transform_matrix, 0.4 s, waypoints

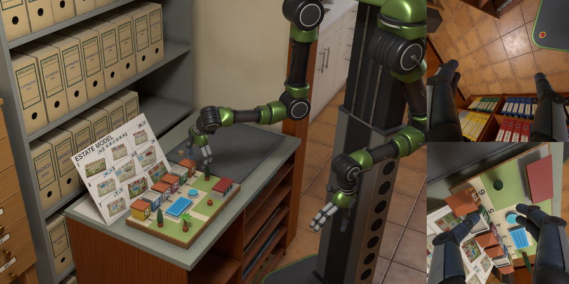R 433 -364 926, 0 1 -100, -24 97 1, 62, tips 0 -40 146, 12 39 147, -12 39 146. L 235 216 923, 43 0 -90, -90 1 -43, 126, tips 0 75 145, 12 -74 147, -12 -74 147. Base. Camera 1261 1211 2095, -42 -74 -52, -87 49 0
right matrix: -0.970 -0.242 0.004 0.433 -0.242 0.970 0.008 -0.364 -0.006 0.007 -1.000 0.926; gripper: 0.062; thumb: 0.000 -0.040 0.146; index: 0.012 0.039 0.147; middle: -0.012 0.039 0.146
left matrix: -0.004 -0.901 0.433 0.235 -1.000 0.006 0.001 0.216 -0.004 -0.433 -0.901 0.923; gripper: 0.126; thumb: 0.000 0.075 0.145; index: 0.012 -0.074 0.147; middle: -0.012 -0.074 0.147
base: 0.000 0.000 0.000

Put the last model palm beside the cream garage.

right matrix: -0.996 -0.085 -0.001 0.329 -0.085 0.996 0.003 -0.493 0.000 0.003 -1.000 0.926
